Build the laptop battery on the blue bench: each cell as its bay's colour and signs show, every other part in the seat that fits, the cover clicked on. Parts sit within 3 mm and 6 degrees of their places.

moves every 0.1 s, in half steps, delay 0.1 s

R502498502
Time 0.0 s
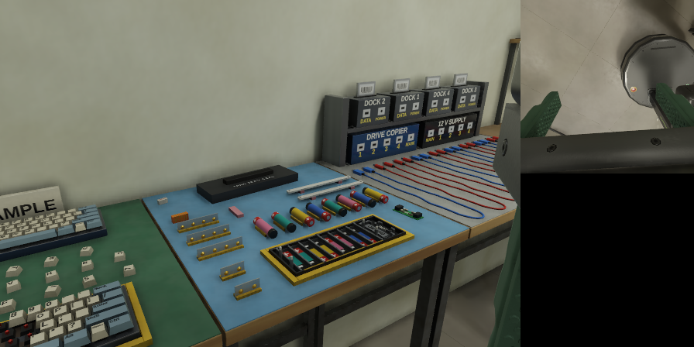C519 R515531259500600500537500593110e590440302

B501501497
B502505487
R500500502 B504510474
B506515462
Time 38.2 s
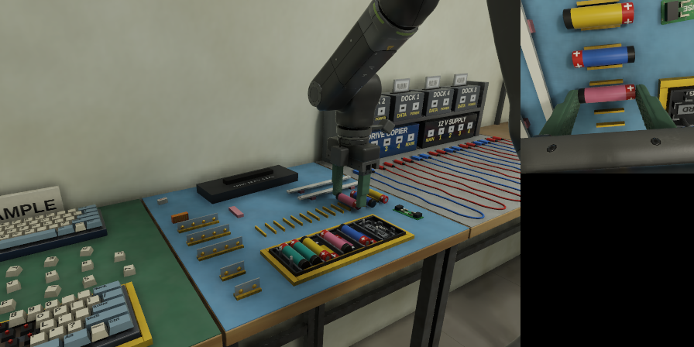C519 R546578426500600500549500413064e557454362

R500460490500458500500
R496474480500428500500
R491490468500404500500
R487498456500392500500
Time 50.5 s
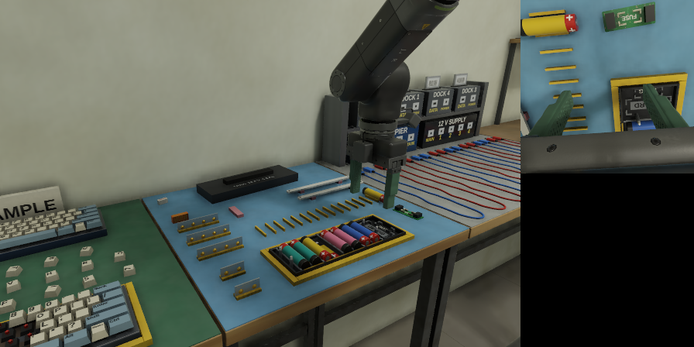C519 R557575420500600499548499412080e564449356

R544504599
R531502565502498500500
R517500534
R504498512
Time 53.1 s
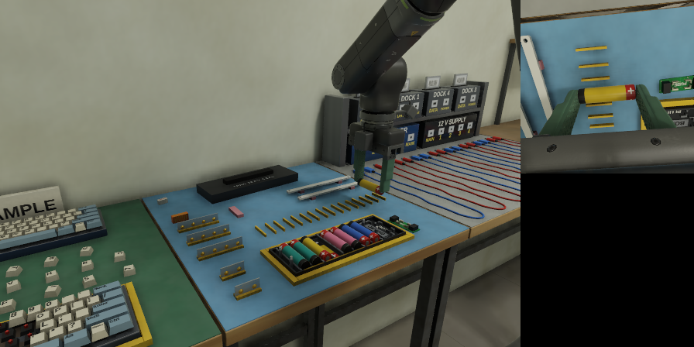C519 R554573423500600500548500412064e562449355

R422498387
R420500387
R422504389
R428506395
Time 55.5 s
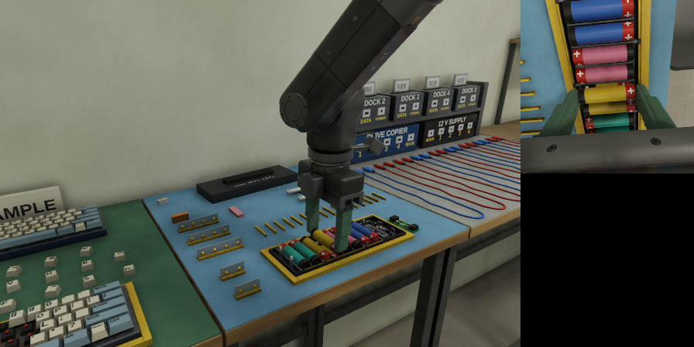C519 R525580382500600500548500412064e551445337

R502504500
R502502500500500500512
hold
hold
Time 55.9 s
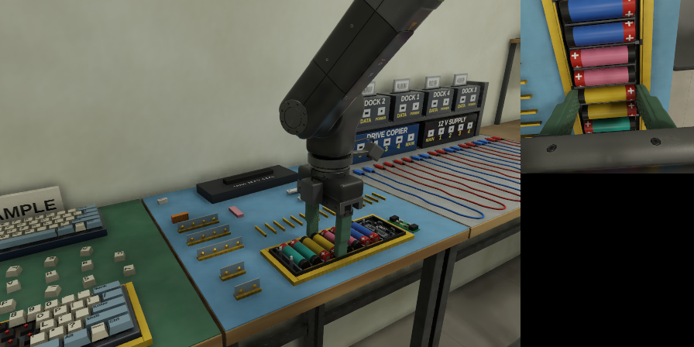C519 R525581382500600500548500412066e550445337

hold
R502496498
R502482498
R498468498500500500460
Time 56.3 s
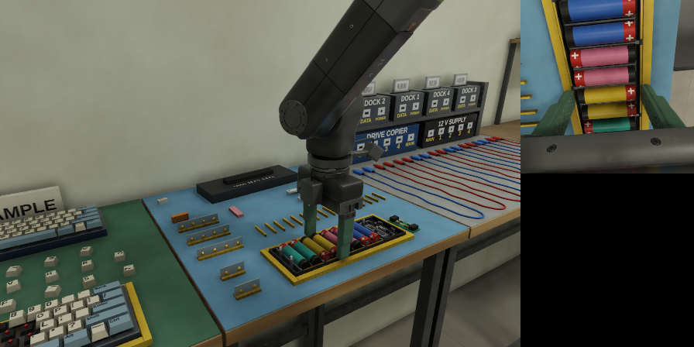C519 R525581381500600500548500412076e551445336

R484468492500500500460
R466476485500500500460
R436488473
R411496464500500500460
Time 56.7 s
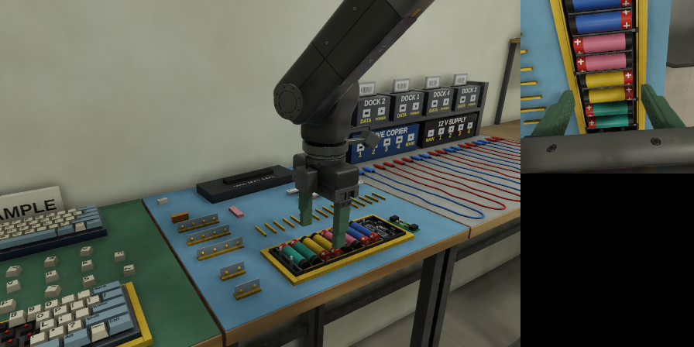C519 R520575379500600500548500412062e551444332

R395500456500500500468
R393500456
R401500458
R413502464
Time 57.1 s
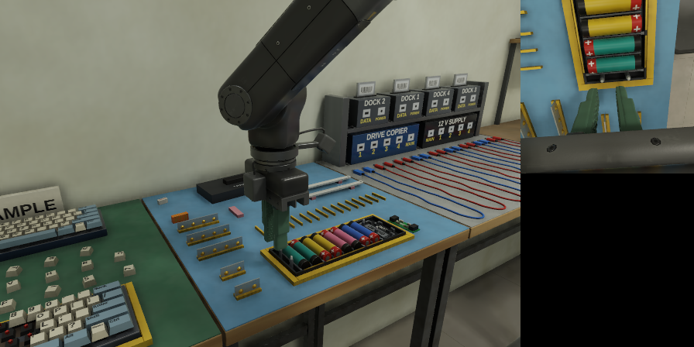C519 R498575370501600500548500412020e540447329

R442502473
R468502487
R490500494
hold
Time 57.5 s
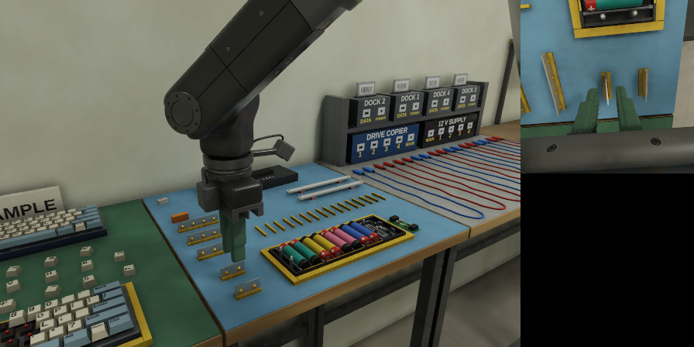C519 R486576366501600500548500412020e536449328

hold
hold
hold
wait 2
R504498500
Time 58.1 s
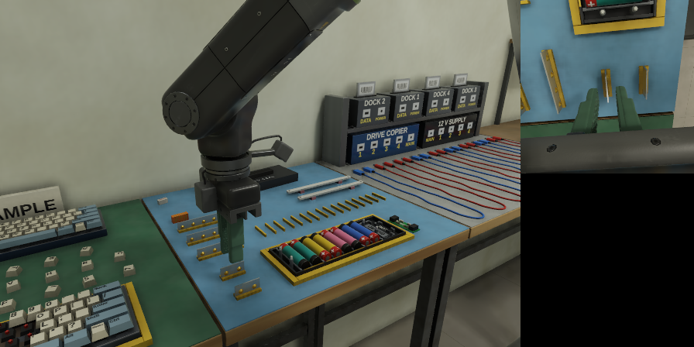C519 R486575366500600500548500412020e536448327

hold
hold
hold
R500506500
R500512500
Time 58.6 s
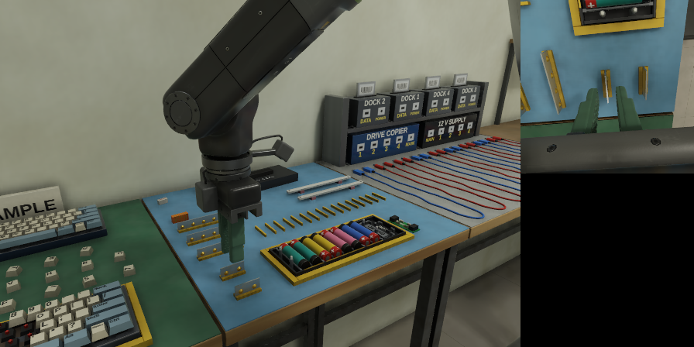C519 R486576366500600500548500412020e536449328

R500514500
R502514500
R502512500
R502510500
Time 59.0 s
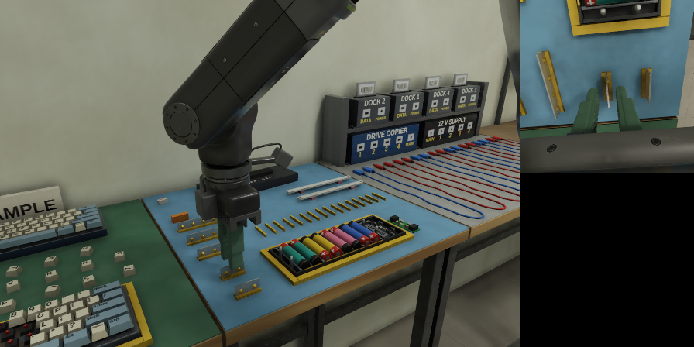C519 R486579366500600500548500412020e533450329

R502506500
R502502500500500502481
hold
R504498500500500500500
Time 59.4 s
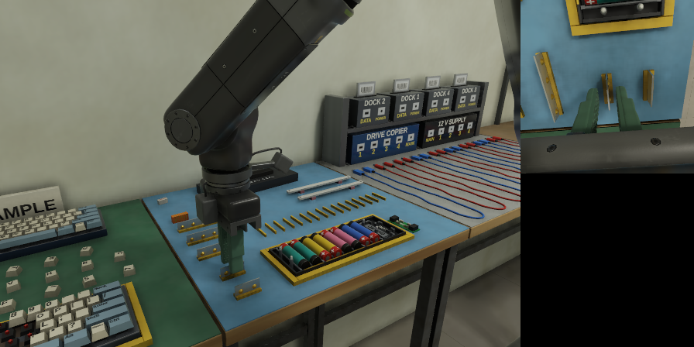C519 R486580366500600500548500412010e533450329

hold
R502496500
R502482498
R502466500500496500500
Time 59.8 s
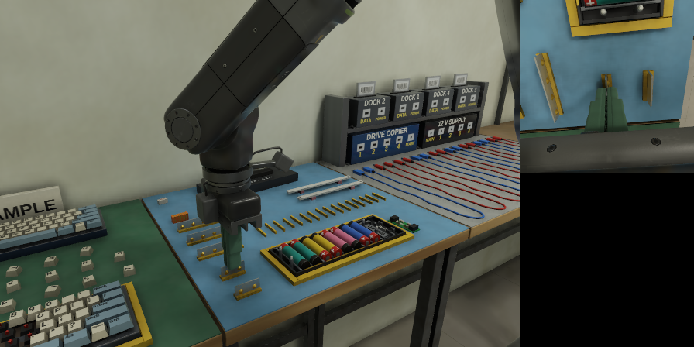C519 R486579366500600500548500412001e534450328

R508458502500482500500
R518460504500462500500
R536474509500432502500
R556490515500406504500
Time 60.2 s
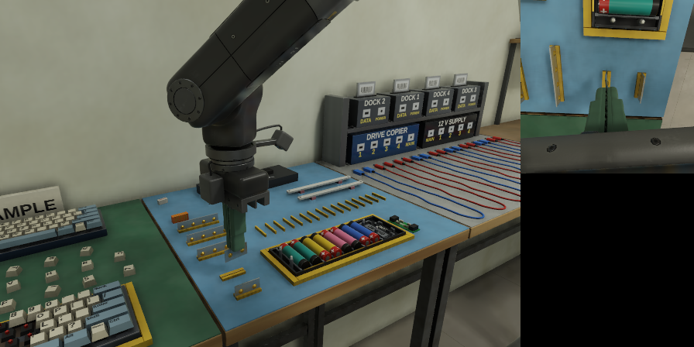C519 R490571367500600500571500430001e541446327

R572500521500392504500
R582500523500388502500
R584500525500386504500
R586498524502386504500
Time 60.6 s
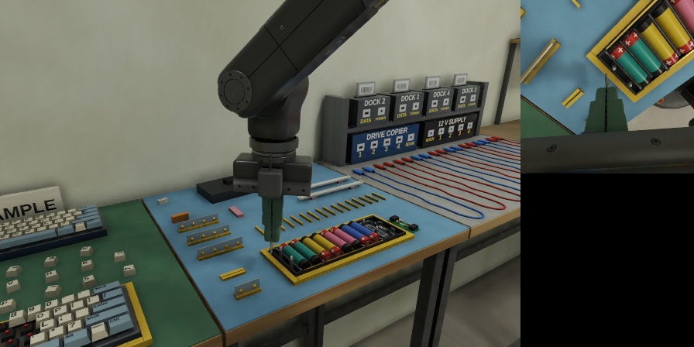C519 R506571372497600498600503504001e550443328

R584498525504388504500
R582500523504390504500
R580502523502392504500
R580502523504392504500
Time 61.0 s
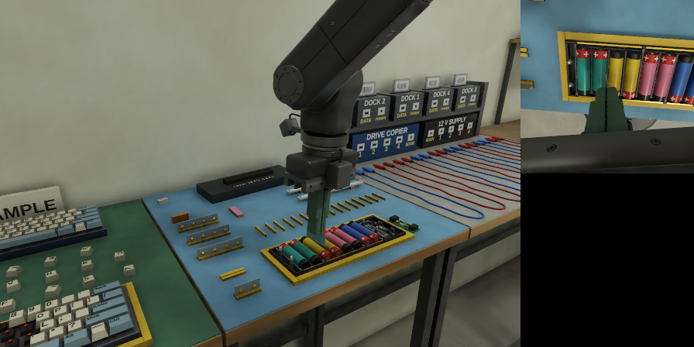C519 R524571377495600497566506575001e558441329

R580504523506392506500
R578506523506392506500
R570508521506394506500
R560506517506396504500
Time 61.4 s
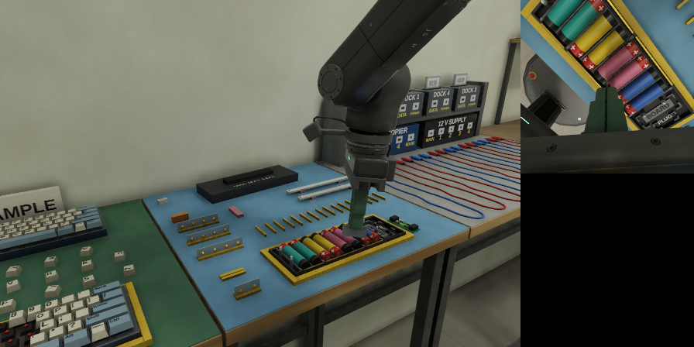C519 R540573382492600496493503600001e564440331

R542504511506420504500
R522502506504450502500
R508500502502476500500
hold
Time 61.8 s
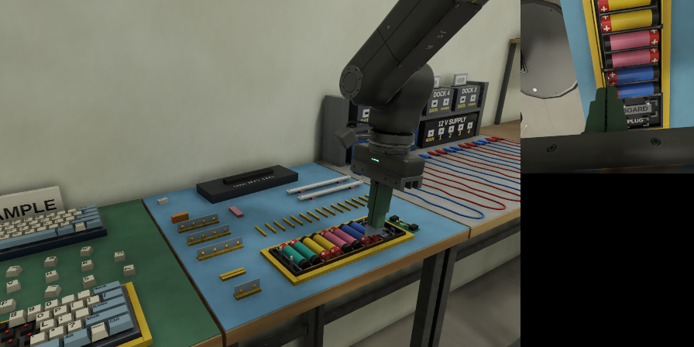C519 R546573383492600495452500588001e566440333

hold
R500500498
hold
R500500498
R498500498
hold
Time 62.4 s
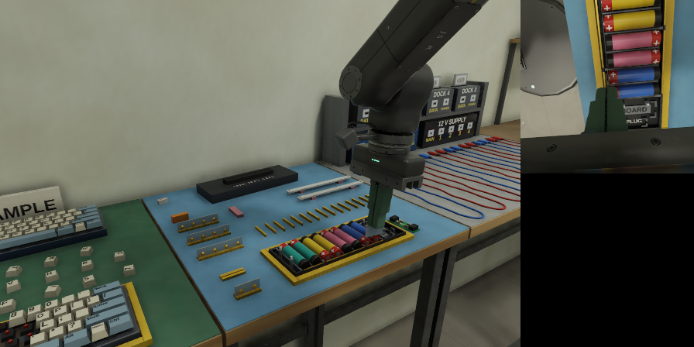C519 R546574383492600496452500588001e566440333

R500500498
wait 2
R502504500
R502510500
R500516500500498500500
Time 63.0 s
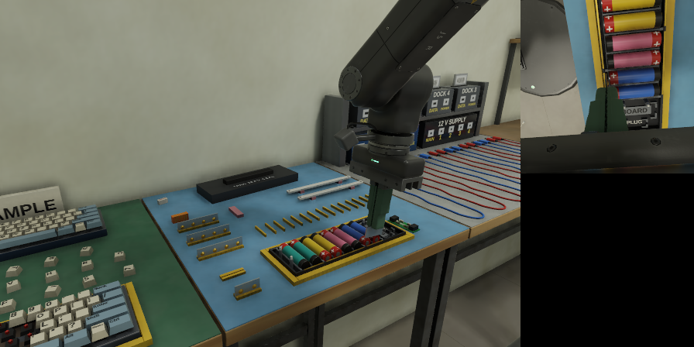C519 R546574383492600496452500588001e565441334

R500516498
R502510500
R504504502502500500500
R504502502504500498500
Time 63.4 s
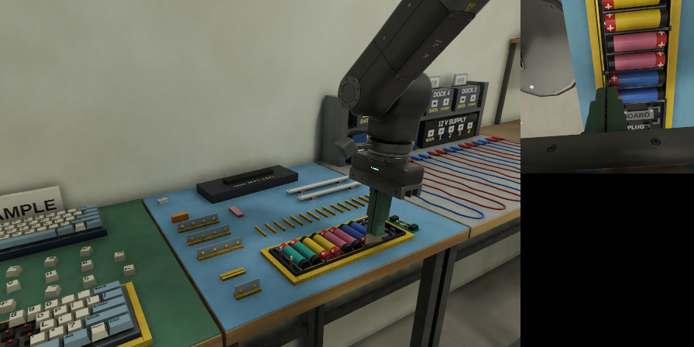C519 R547577383492600496452500587001e564441336

R500502498504500494500
R500506498506500490500
R498508498506500488500
R498508498
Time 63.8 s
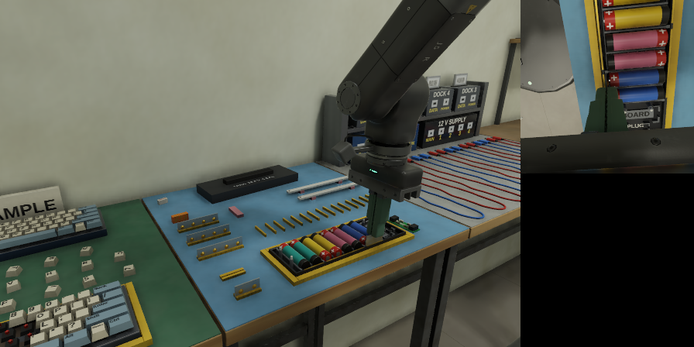C519 R547578383498600499452500587001e562442336

R500506498502500498500
hold
hold
R500500500500500500512
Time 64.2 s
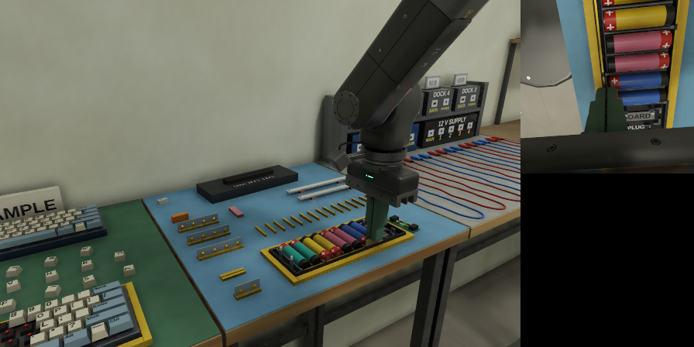C519 R546579383500600500452500587001e561442336

hold
hold
hold
hold
hold
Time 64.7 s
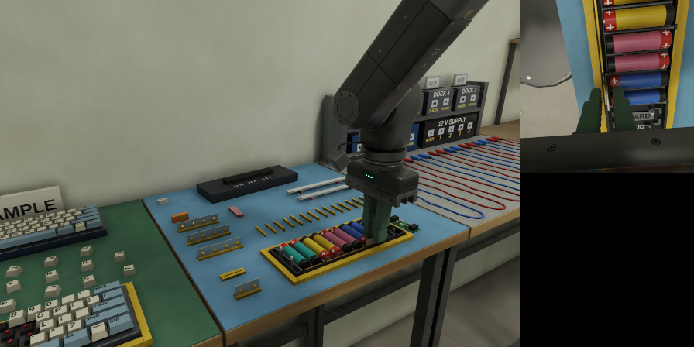C519 R546579383500600500451500587013e561442336

R500498498500500500507
R498484498
R494472496
R476476484
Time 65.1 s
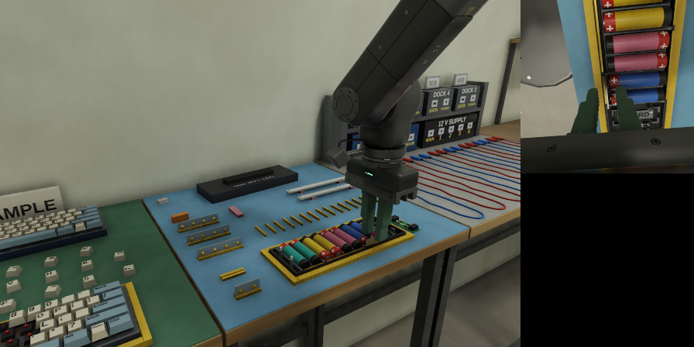C519 R546576383500600500451500587020e563441333

R449488471
R421496457
R401500448
R393500442
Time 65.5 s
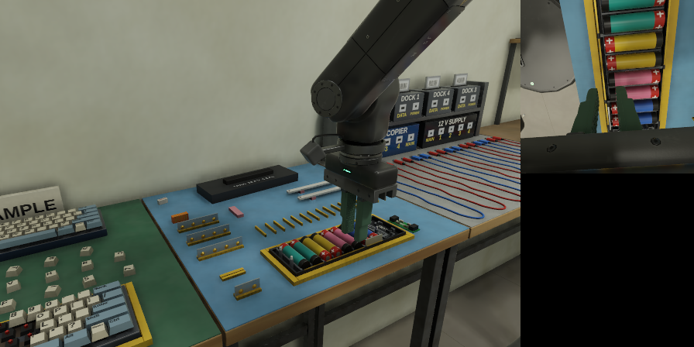C519 R530575375500600501452500587020e558441329

R391500440
R391500440
R391500442
R397502446
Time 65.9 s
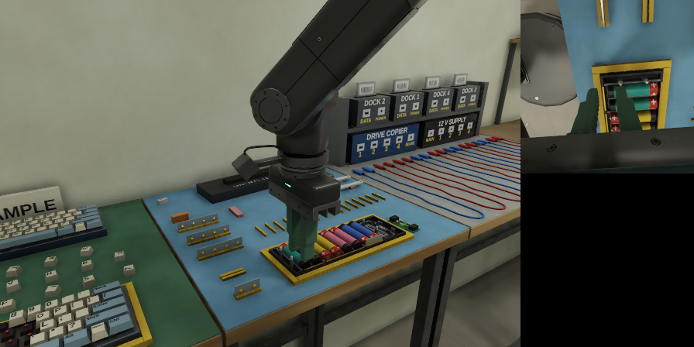C519 R507575362501600501451500587020e548443324

R411502452
R439502467
R468500483
R490500494
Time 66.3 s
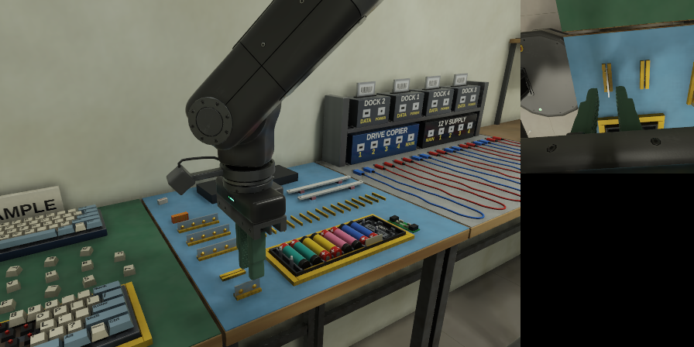C519 R493575355500600501452500587020e541445322

R498500498
hold
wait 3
R504498502
hold
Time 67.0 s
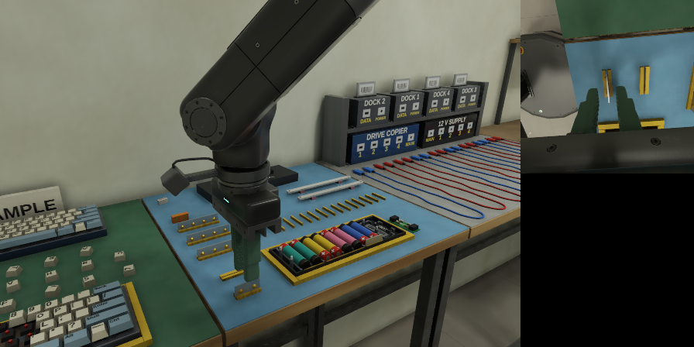C519 R492575355500600500451500587020e541445322

hold
hold
R500504500
R500512500
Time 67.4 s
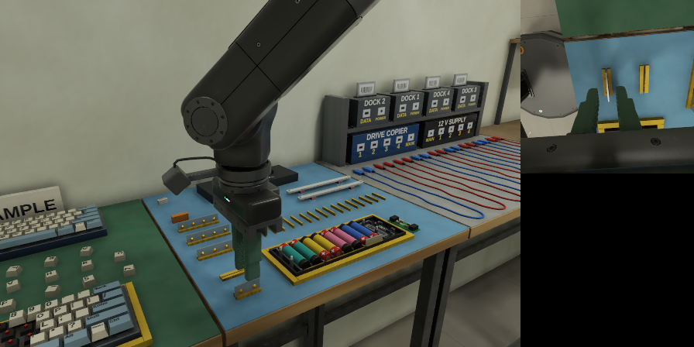C519 R492576355500600500451500587020e541445322

R500516500
R502514500
R502512500
R502510500
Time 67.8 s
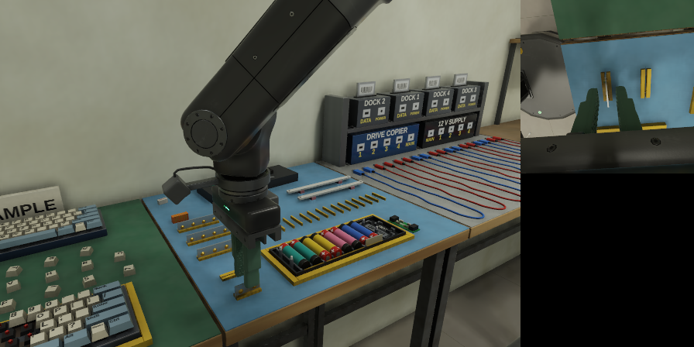C519 R492579355500600500451500587020e538447323

R502506500
R502502500500500500481
hold
hold
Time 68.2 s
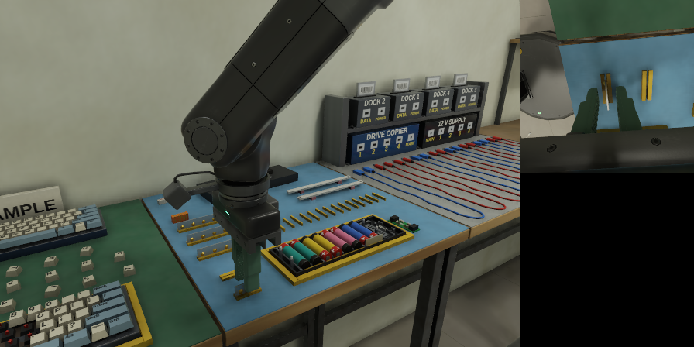C519 R492580355500600500451500587014e537447323

hold
R502496500
R502482500500502500500
R502466500500510500500
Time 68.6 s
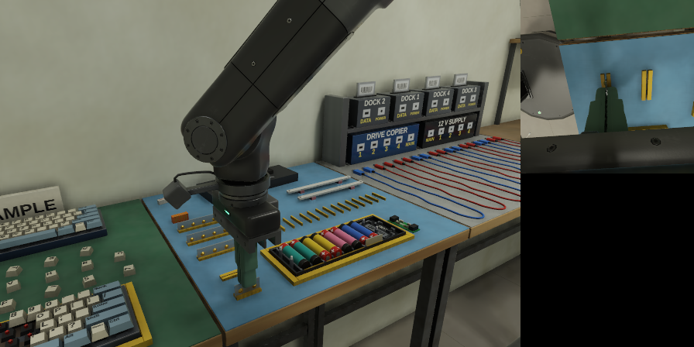C519 R492579355500600500452500588001e538446323

R506458500500532500500
R508460502500560500500
R514476506500586500500
R520492510502604500500
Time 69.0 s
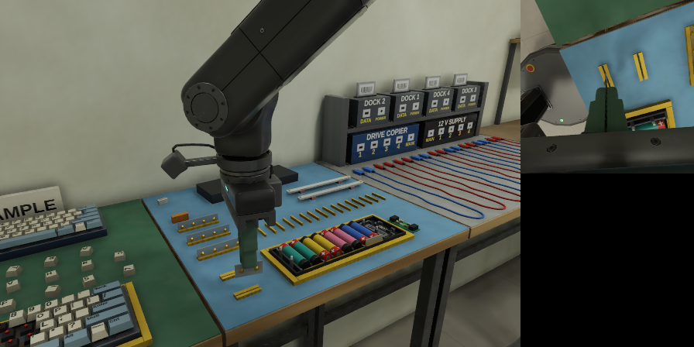C519 R494571355500600500491500600001e545444321

R528498514502612498500
R534498517504612498500
R540500519504612498500
R544500521504612498500
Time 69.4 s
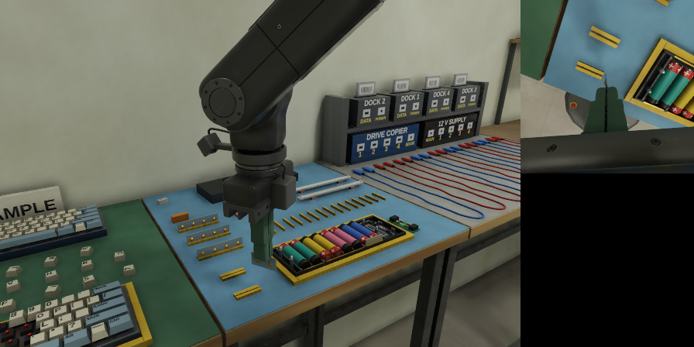C519 R500571359502600502567497574001e548443322

R546500523506614498500
R546500523508614498500
R544500521508612500500
R542502519508612500500
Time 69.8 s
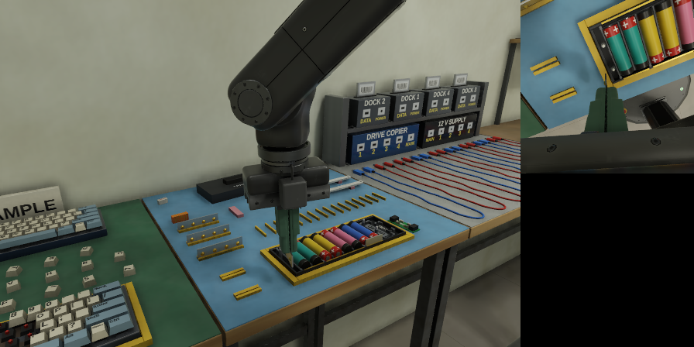C519 R509571363505600503599495509001e550442323

R536506517510612500500
R530508513510610502500
R522506510508600502500
R516504508506584502500
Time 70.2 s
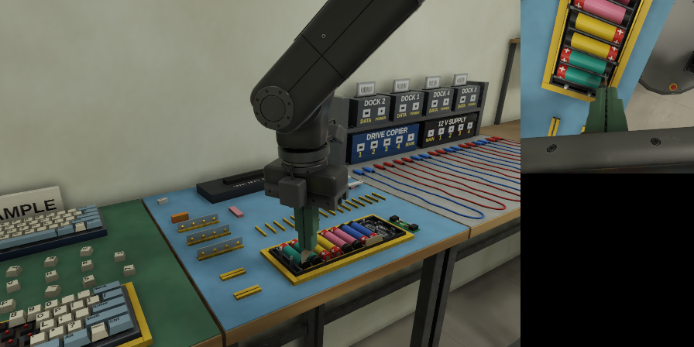C519 R516573367507600504569498428001e552442324

R510504504506554502500
R506502500504524502500
hold
R500500500500502500500
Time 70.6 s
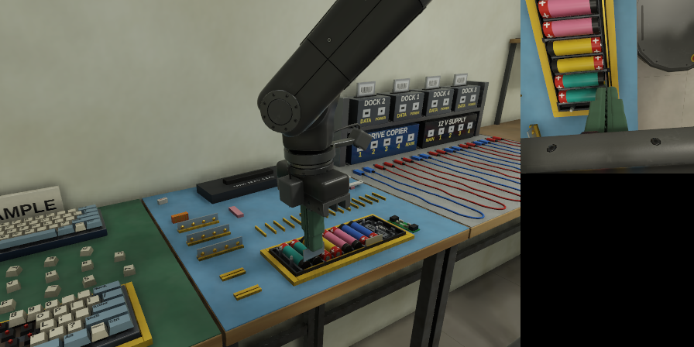C519 R518573367508600505549500413001e553442324

hold
hold
R502506500
R502512500
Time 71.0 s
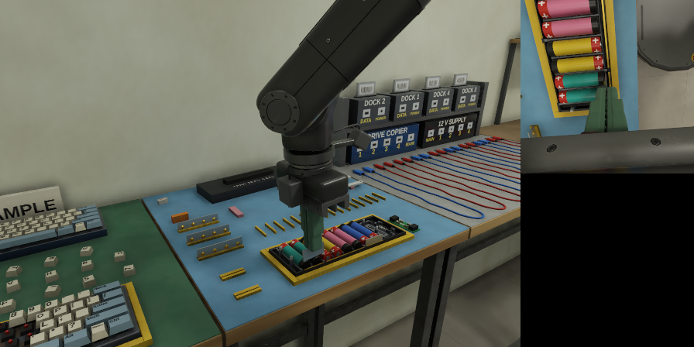C519 R518574367508600505548500412001e552442325

R500516500
R500514498
R498510498
R498504498
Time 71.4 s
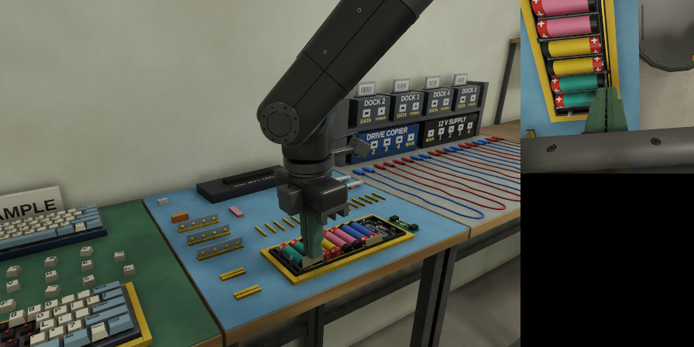C519 R517577367508600505548500412001e549443326

R498502498498500504500
R502502500496500508500
R502506500494500510500
R504508500492500510500
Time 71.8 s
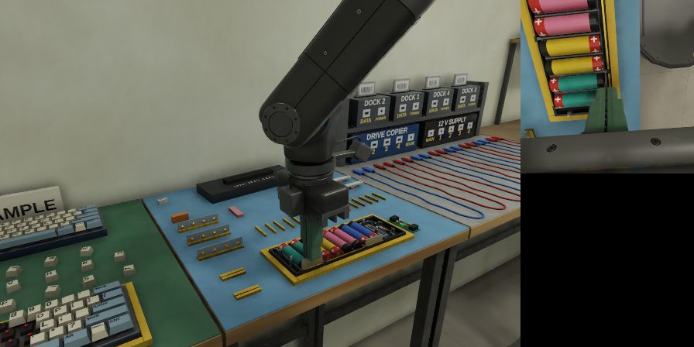C519 R517578367503600502548500412001e550443327

R504508500494500508500
R502506502
hold
hold
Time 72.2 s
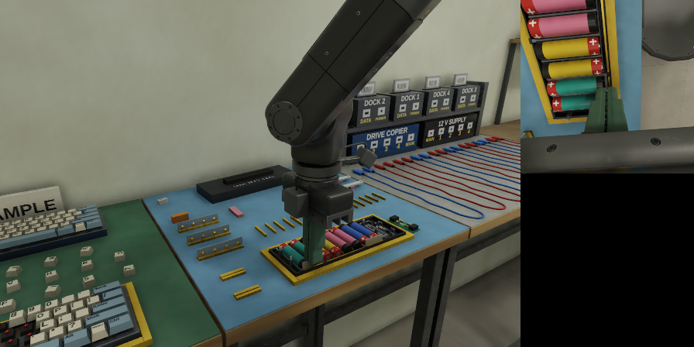C519 R517579367500600499548500412001e550443328

hold
hold
R502500500502500500512
hold
R502498498500500500500
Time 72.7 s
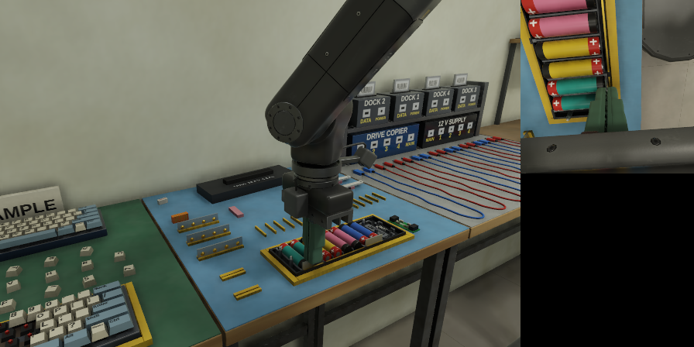C519 R517579367500600500548500412001e550443328

hold
hold
R500500500
hold
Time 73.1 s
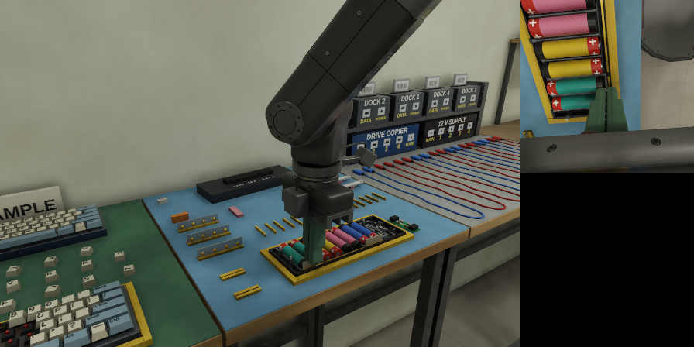C519 R517579367500600500548500412001e550443328

hold
hold
hold
hold
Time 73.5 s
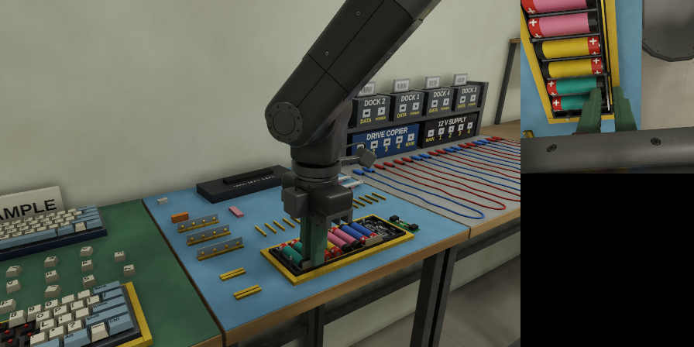C519 R517579367500600500548500412013e550443328

hold
R500490500500500500507
R498476500
R482474508
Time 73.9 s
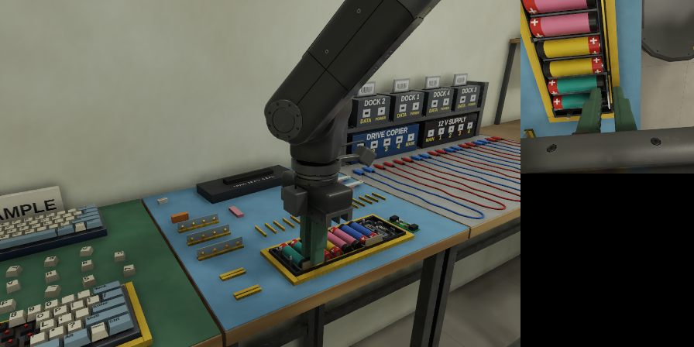C519 R517577367500600500548500412013e552442327

R452484519
R419494533
R389498544
R377500548
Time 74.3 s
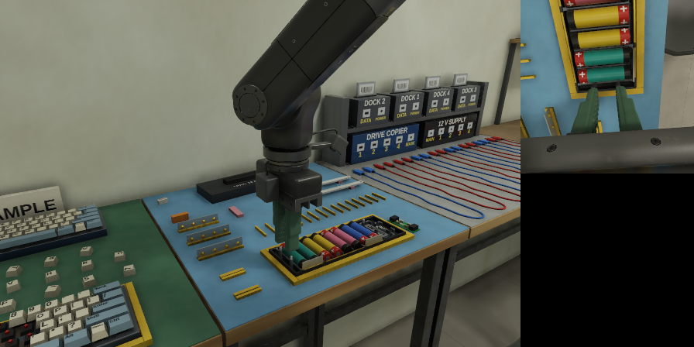C519 R501575374500600500548500412020e543446331

R381502546
R409502538
R444500523
R476498510
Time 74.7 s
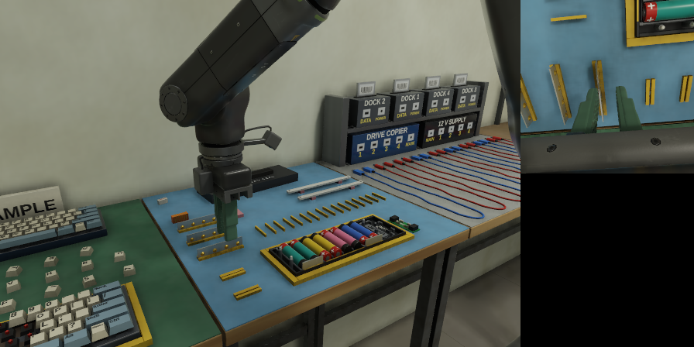C519 R481575382501600500548499412020e531453336

R494498502
hold
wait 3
R504498498
hold
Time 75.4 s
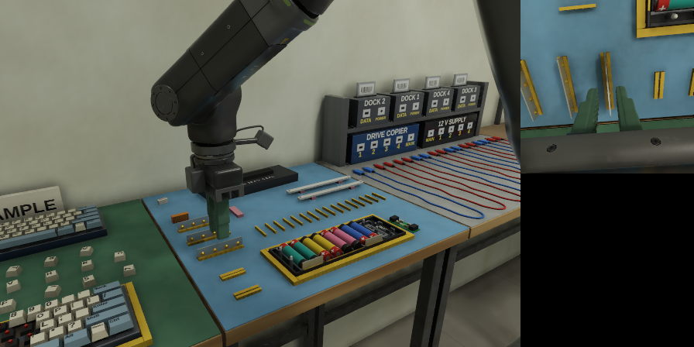C519 R480575382500600500548500412020e530454337

R502498498
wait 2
R502504498
R502512498
R502516500
